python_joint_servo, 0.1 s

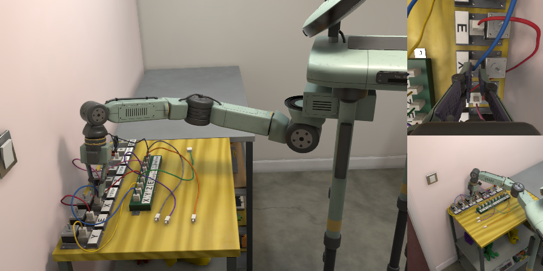R joints 1 99 -83 54 100 -92 -54, 822 336 70, 1 19 -98, 95 31 7, 12. Torso joints 608. Base. Camera 127 1280 754, 30 -86 -42, -95 -31 -5
arm.servo_j([0.023, 1.735, -1.448, 0.938, 1.742, -1.604, -0.947])
arm.gripper.move(0.012)
torso.move(0.608)
base.move(0.000, 0.000, 0.000)

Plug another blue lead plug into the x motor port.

arm.servo_j([-0.124, 1.769, -1.518, 0.750, 1.694, -1.722, -0.983])
arm.gripper.move(0.008)
